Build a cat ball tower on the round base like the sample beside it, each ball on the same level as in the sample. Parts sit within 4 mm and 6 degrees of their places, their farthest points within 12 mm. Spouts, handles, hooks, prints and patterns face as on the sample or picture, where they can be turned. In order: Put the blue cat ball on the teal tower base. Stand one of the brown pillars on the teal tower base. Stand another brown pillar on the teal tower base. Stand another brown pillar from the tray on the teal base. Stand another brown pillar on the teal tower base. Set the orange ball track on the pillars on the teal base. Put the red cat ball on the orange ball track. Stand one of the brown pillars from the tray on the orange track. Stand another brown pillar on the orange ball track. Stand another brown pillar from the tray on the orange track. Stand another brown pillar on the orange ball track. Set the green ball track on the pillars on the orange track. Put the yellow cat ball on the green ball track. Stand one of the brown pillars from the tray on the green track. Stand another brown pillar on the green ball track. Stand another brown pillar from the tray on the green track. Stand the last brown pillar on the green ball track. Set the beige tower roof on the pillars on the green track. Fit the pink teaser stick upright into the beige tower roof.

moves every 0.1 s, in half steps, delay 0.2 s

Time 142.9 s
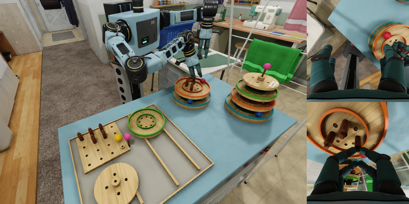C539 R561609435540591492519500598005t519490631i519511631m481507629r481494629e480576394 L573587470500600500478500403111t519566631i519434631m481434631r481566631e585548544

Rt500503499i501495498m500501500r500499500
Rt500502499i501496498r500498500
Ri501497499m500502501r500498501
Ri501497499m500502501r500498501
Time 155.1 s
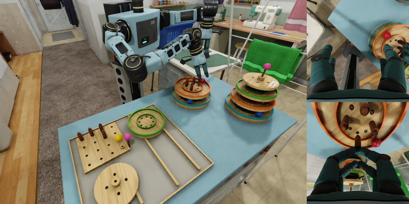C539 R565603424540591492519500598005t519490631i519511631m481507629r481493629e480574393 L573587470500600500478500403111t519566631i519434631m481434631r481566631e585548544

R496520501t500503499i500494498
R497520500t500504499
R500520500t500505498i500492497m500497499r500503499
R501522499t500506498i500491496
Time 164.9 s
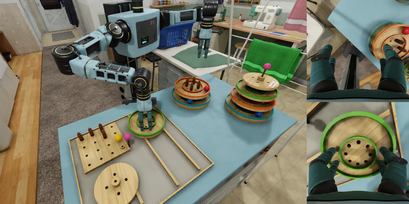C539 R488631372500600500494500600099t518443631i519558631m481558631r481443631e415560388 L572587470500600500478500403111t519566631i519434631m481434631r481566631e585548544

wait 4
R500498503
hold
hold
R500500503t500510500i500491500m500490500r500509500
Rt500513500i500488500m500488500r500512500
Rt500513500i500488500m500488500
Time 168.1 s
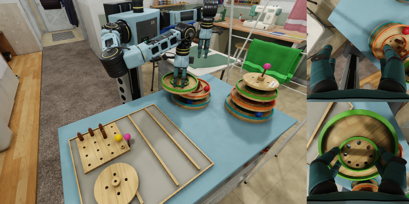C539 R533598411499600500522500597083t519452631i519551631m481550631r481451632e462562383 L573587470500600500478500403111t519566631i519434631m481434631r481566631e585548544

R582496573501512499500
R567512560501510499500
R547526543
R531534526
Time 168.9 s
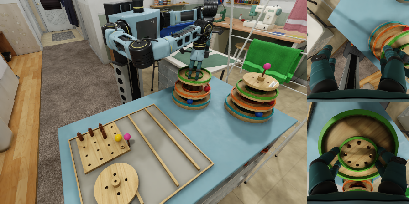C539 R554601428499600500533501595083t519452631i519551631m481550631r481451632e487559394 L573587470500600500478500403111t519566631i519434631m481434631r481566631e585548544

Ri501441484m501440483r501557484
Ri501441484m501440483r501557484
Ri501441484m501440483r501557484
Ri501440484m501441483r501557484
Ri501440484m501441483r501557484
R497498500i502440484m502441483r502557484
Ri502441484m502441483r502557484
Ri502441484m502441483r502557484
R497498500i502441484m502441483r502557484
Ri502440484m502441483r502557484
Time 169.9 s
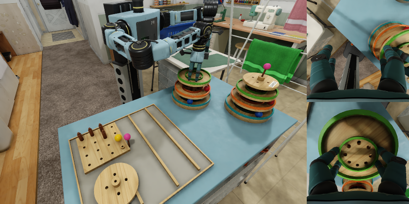C539 R554602428500600500532500595083t519452631i519551631m481550631r481451632e487560394 L573587470500600500478500403111t519566631i519434631m481434631r481566631e585548544

Ri502440484m502441483r502557484
Ri502441484m502441483r502557484
R497498500i502441484m502441483r502557484
R497504500500498497500i502441484m502441483r502557484
R497510497500496497500i502440484m502441483r502557484
R497516497500494497500i502440484m502441483r502557484
R499516499i502441484m502441483r502557484
R499516501i502441484m502441483r502557484
R497516503i502441484m502441483r502557484
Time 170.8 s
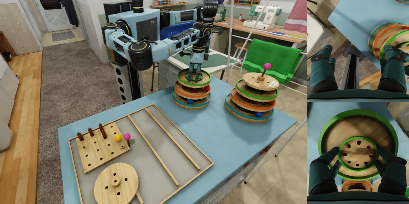C539 R554604428501600500531500595083t519452631i519550631m481550631r481451632e486561394 L573587470500600500478500403111t519566631i519434631m481434631r481566631e585548544

R496514501i502441484m502441483r502557484
Ri502441484m502441483r502557484
R497506500i502441484m502441483r502557484
Ri502441484m502441483r502557484
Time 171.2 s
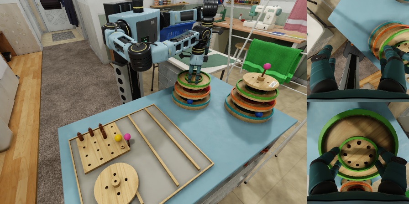C539 R554606428501600500530500595083t519452631i519551631m481550631r481451632e486562394 L573587471500600500478500403111t519566631i519434631m481434631r481566631e585548544

Ri502441484m502441483r502557484
Ri503441484m502441483r503557484
R497504500i503441484m503441483r503557484
R497512500i503441484m503441483r503557484
R496518501i503441484m503441483r503557484
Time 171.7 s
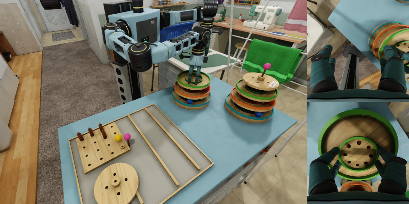C539 R554607428501600500530500595083t519452631i519551631m481550631r481451632e486562394 L573587470500600500478500403111t519566631i519434631m481434631r481566631e585548544

R496524501i503441484m503441483r503557484
R499524501i503441484m503441483r503557484
hold
R497520500
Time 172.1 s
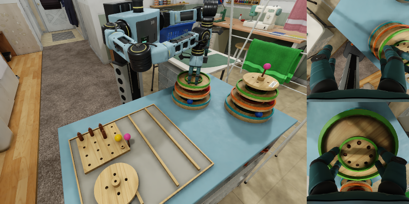C539 R554607428501600500530500595083t519452631i519551631m481550631r481451632e485563394 L572587471500600500478500403111t519566631i519434631m481434631r481566631e585548544

R497510500
R497504500
R497502500
hold
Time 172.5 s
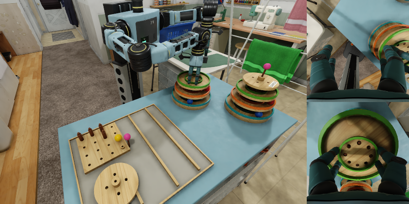C539 R554607428501600500530500595083t519452631i519551631m481550631r481451632e486563394 L573587471500600500478500403111t519566631i519434631m481434631r481566631e585548544

hold
Rt499534495i500448489m500448488r500551488
Rt500515500i500477500m500477500r500522500
Rt500499500i500501500m500501500r500499500
Rt500497500i500503500m500503500r500497500
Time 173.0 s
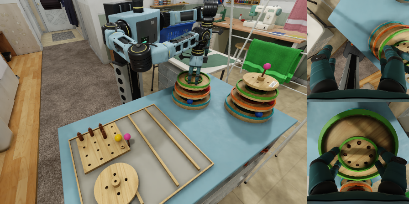C539 R554607428501600500530500595083t519452631i519551631m481550631r481451632e486563394 L573587470500600500478500403111t519566631i519434631m481434631r481566631e585548544

Rt500495500i500504500m500504500r500495500
Rt499491500i500508500m500508500r500492500
Rt499491500i500508500m500508500r500491500
Rt499495500i500508500m500506500r500491499
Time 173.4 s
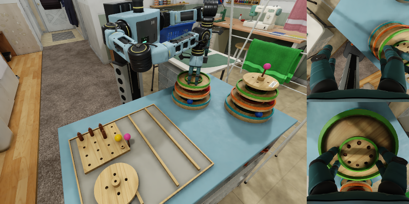C539 R554608428501600500530500595091t520448631i519555631m481554631r481447631e485563394 L573587470500600500478500403111t519566631i519434631m481434631r481566631e585548544

R499498501
R499484501t500501501i500501500m500499500r500498500
R499464501t500505501i500494501m500494501r500506501e503480500
R499462501t500511502i500483503m500485503r500516503e503480500
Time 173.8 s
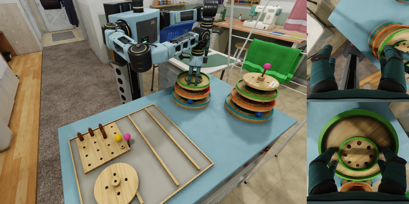C539 R554608428501600500530500595106t519441631i519563631m481561631r481438631e485563394 L573587470500600500478500403111t519566631i519434631m481434631r481566631e585548544

Rt500517502i500474503m500476503r500526503e503482500
Rt500497499i500500499m500502499r500499499
hold
R497498500
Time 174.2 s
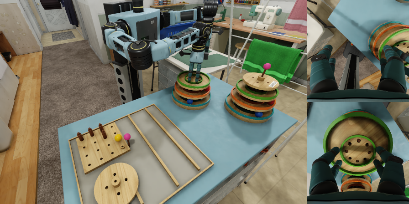C539 R554603428501600500530500595076t519453633i519546634m481545634r481455634e486560394 L573587470500600500478500403111t519566631i519434631m481434631r481566631e585548544

Ri500507498
R497492500t500510500i500493499m500493499r500508499
R496474499t500513501i500489500m500489500r500511500
R486462491t500512500i500489500m500489500r500511500
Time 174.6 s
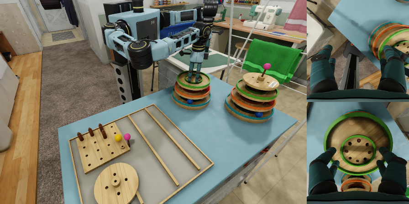C539 R554603428501600500530500595098t519443631i519556631m481557631r481443631e486559394 L573587470500600500478500403111t519566631i519434631m481434631r481566631e585548544

R466462474500502500500t500511500i500488500m500489500r500512500
R441474454500506500500t500511500i500489500m500489500r500511500
R416488434501512501500t500512500i500489500m500489500r500512500
R398500418501518501500t500512500i500489500m500489500r500512500
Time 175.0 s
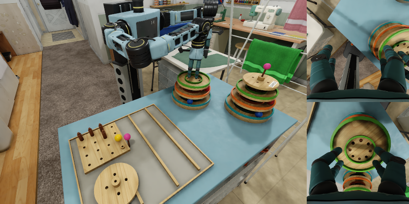C539 R551597426501600500530500595069t519458631i519543631m481544631r481457631e485558393 L573587471500600500478500403111t519566631i519434631m481434631r481566631e585548544

R387508409501522501500t500512500i500488500m500488500r500512500
R383514405499524501500t500507500i500488500m500488500r500512500
R381516403499524501500t500506500i500493500m500489500r500505500
R381520403500526503500i500494500m500494500r500506500e357496482
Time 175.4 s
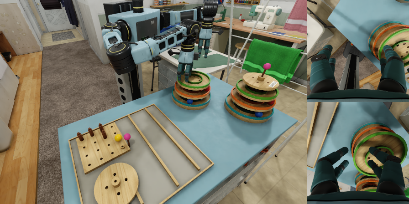C539 R536597413502600501539499592042t519473631i519531631m481531632r481470631e469559385 L573587470500600500478500403111t519566631i519434631m481434631r481566631e585548544

R380520405500528503500t500504499i500496499m500496499r500504499
R381522406500528503500t500508498i500488497m500490497r500512497
R381520406500530503500t500501500i500498500m500499500r500502500
R383520405500530503500
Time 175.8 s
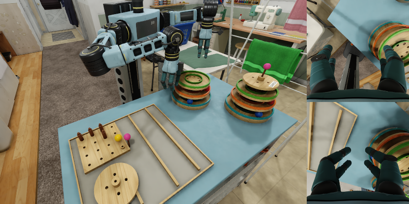C539 R517600397501600500552499585030t519477631i519524631m481523631r481476631e445559381 L572587470500600500478500403111t519566631i519434631m481434631r481566631e585549544

R383520405500530503500
R384520406499528501500t500498500
R384522406499528501500m500501500
R383522408499528501500
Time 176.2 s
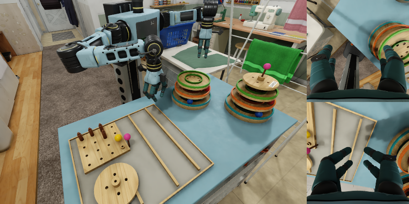C539 R498604381501600501566499576027t519478631i519522631m481522631r481478631e424557384 L572587470500600500478500403111t519566631i519434631m481434631r481566631e585549544

R384524406499526501500
R387530409499526501500
R391534413499522501500
R402540422499520501500
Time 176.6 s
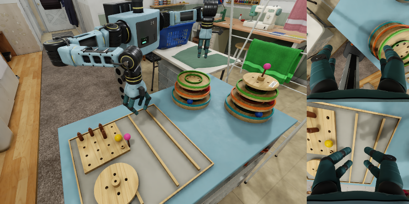C539 R479608365501600501576499565029t519477631i519522631m481523631r481478631e408554391 L572587470500600500478500403111t519566631i519434631m481434631r481566631e585549544

R416546434499518501500
R433552448499514501500
R453554462
R469550477
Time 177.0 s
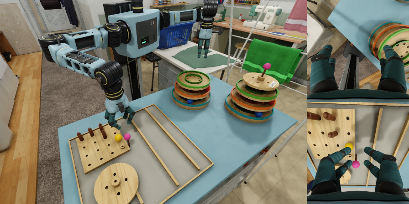C539 R464615352501600501583499555029t519477631i519522631m481523631r481478631e402551396 L572587470500600500478500403111t519566631i519434631m481434631r481566631e585549544

R485540490
R494528497
R499514501
hold
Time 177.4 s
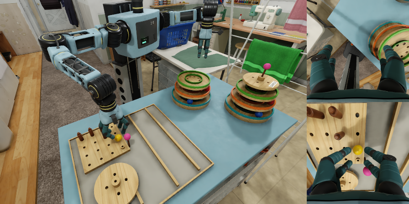C539 R459623348500600501584499553029t519477631i519522631m481523631r481478631e402551397 L572587470500600500478500403111t519566631i519434631m481434631r481566631e585549544

hold
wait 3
R501498504
hold
R501496504
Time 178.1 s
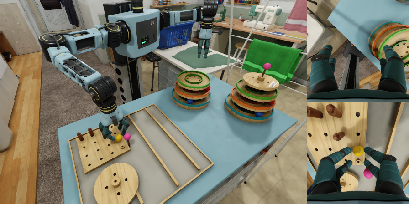C539 R458624348500600500584500554029t519477631i519522631m481523631r481478631e402551396 L572587470500600500478500403111t519566631i519434631m481434631r481566631e585549544

hold
hold
R500498503
hold
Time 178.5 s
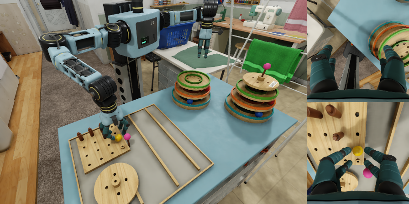C539 R459624348500600500584500554029t519477631i519522631m481523631r481478631e402551396 L572587470500600500478500403111t519566631i519434631m481434631r481566631e585549544

R500504503
R500520503
R500534503
R500542503
R500538503
R499532501
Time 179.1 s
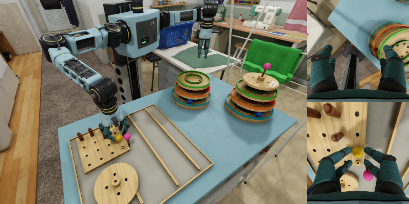C539 R459627348500600500585500553029t519477631i519522631m481523631r481478631e402552396 L572587470500600500478500403111t519566631i519434631m481434631r481566631e585549544

R499520501
R499510501
hold
hold
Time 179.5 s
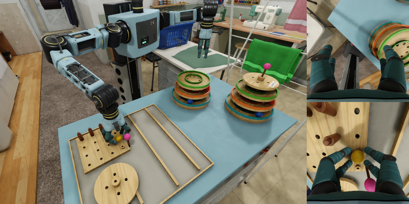C539 R459633348500600500584500553029t519477631i519522631m481523631r481478631e403553395 L572587470500600500478500403111t519566631i519434631m481434631r481566631e585549544

hold
Rt500509500i500495500m500495500r500505500
Rt500510500
Rt500505500i500494500m500495500r500505500
Rt500504500i500494500m500495500r500506500
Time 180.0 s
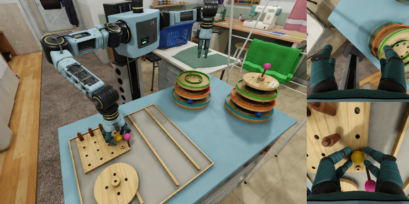C539 R459633348500600500584500554027t519479631i519522631m481522631r481478631e404553395 L572587470500600500478500403111t519566631i519434631m481434631r481566631e585549544

Ri500495500m500495500r500505500
Rt500501499i500498499m500498499r500502499
Rt500504499i500493498m500493498r500506498
Ri500493497r500506497
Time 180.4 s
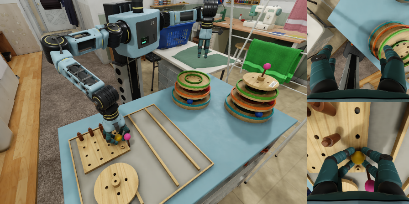C539 R459633348500600500584500554012t519486631i519515631m481516631r481485631e404553395 L572587470500600500478500403111t519566631i519434631m481434631r481566631e585549544

R500492503t500504499i500494498m500494498
R500474503
R501450504
R504422507
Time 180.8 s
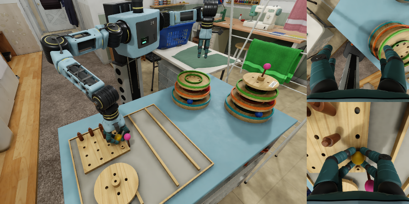C539 R459633348500600500584500554008t519488631i519512630m481513630r481487630e404553395 L572587470500600500478500403111t519566631i519434631m481434631r481566631e585549544

R518406516500498500500
R543402530500492500500
R567410546500484500500
R590424561500478500500
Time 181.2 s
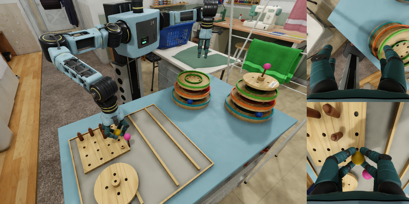C539 R460623349500600500584500554007t519488630i519512630m481513630r481487630e402551396 L572587470500600500478500403111t519566631i519434631m481434631r481566631e585549544

R603440572500476500500
R612454578500474500500
R616464580500472500500
R616472580500470500500e581522452
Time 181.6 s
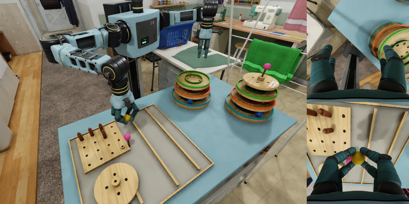C539 R472610357500600500579500562007t519488630i519512630m481513630r481487630e405552394 L572587470500600500478500403111t519566631i519434631m481434631r481566631e585549544

R619476580500470500500e593518452
R617480581501470499500
R617480581501468499500
R617480581501468499500
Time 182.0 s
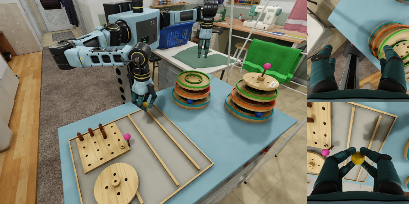C539 R491605369500600499568501574007t519488630i519512630m481513630r481487630e417556387 L572587470500600500478500403111t519566631i519434631m481434631r481566631e585548544

R617480581500466500500
R617482581500468500500
R619480583500468500500
R619480583501468499500e630500505
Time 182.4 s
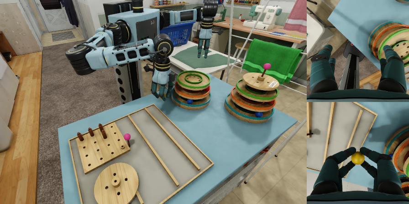C539 R511602382500600500553500585007t519488630i519512630m481513630r481487630e435559381 L572587470500600500478500403111t519566631i519434631m481434631r481566631e585548544

R617480581500468497500e628494515
R617482581500470497500e631490526
R617484581500470497500e630488536
R619486580500472497500
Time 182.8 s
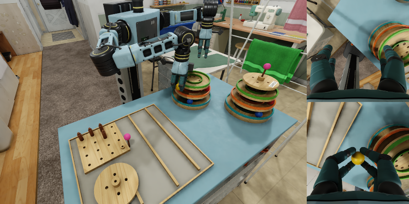C539 R530599395499600500537500593007t519488630i519512630m481513630r481487630e457559382 L573587470500600500478500403111t519566631i519434631m481434631r481566631e585548544

R615488578500474497500
R611494574500476497500
R601502570500480497500
R588512559500484497500
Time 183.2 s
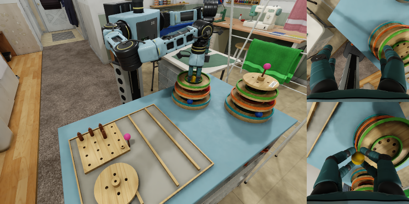C539 R550597408499600500522500598007t519488630i519512630m481513630r481487630e478557388 L573587470500600500478500403111t519566631i519434631m481434631r481566631e585549544

R569522548499488499500
R548534532
R527540519
R511536506500500497500
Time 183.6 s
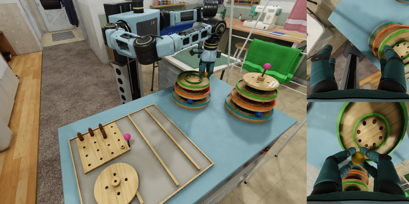C539 R565598419499600500511500599007t519488630i519512630m481513630r481487630e493556399 L573587470500600500478500403111t519566631i519434631m481434631r481566631e585549544

R501526501
R499514499
hold
hold
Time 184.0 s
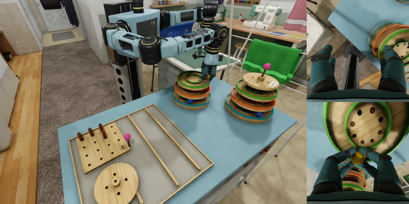C539 R569604421499600500510500599007t519488630i519512630m481513630r481487630e496559402 L573587470500600500478500403111t519566631i519434631m481434631r481566631e585549544

hold
hold
Rt500503499i500497499r500504500
R496500499
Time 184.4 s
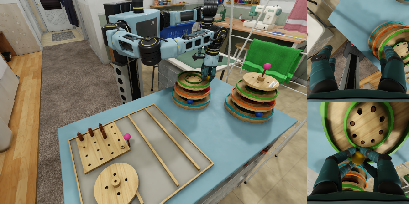C539 R569605421500600500510500599007t519488630i519512630m481513630r481487630e495559402 L573587470500600500478500403111t519566631i519434631m481434631r481566631e585549544

R494502497
hold
hold
hold
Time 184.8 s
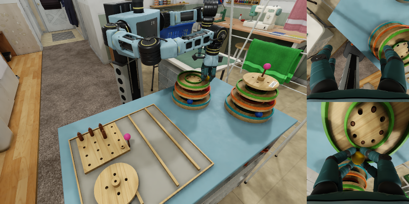C539 R569605421500600500510500599007t519489630i519512630m481513630r481487631e495559402 L573587471500600500478500403111t519566631i519434631m481434631r481566631e585549544

Rt500502499i500498499m500497499r500502499
R497500500t500501500i500499500m500499500r500501500
Rt500498500i500502500m500502500r500498500
Rt500496500i500504500m500504500r500496500
Rt500492500i500507500m500507500r500492500
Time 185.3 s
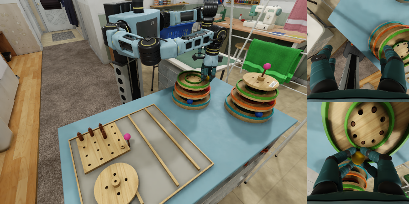C539 R569605421500600500510500599008t519489630i519513630m481514631r481487631e495559401 L573587471500600500478500403111t519566631i519434631m481434631r481566631e585549544

Rt500490500i500509500m500509500r500491500
Rt500493500i500510500m500509500r500491500
Rt500497501i500508501m500508501r500492501
R497494500i500506501r500494500
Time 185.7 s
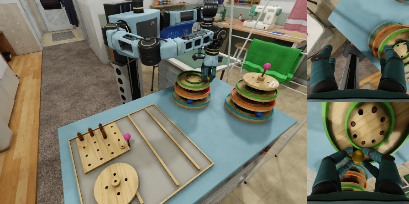C539 R569605421500600500510500599023t519480630i519519630m481520631r481481631e495559402 L573587470500600500478500403111t519566631i519434631m481434631r481566631e585549544

R494476500i500504501
R489456497i500501501r500501500
R473442487499504499500i500497500m500497500r500503500
R450440474497510497500i500496500m500496500r500504500e461472463
